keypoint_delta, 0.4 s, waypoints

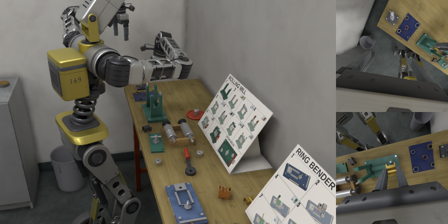R -76 636 1594, -29 95 -4, -23 -2 97, 24. L -247 472 1778, 0 100 0, 55 0 -83, 110. Base. Camera 815, 0 46 89, 100 -1 0

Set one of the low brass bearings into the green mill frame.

R500547499499500507501499498 L500500500 B500500500
